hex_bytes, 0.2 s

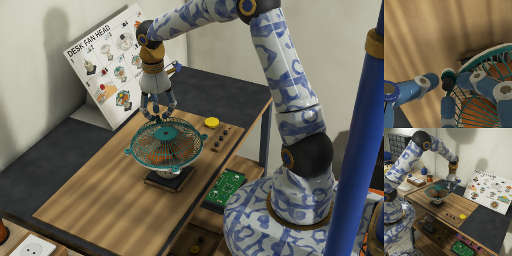R -131 800 1110, 0 100 -1, 26 0 -97, 24, tips 0 -20 146, 17 10 147, -17 10 147. Base. Camera 960, -2 61 79, 100 4 0

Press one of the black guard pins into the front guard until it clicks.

7FB7FC849800800800D40800800800800800800800800800800800800
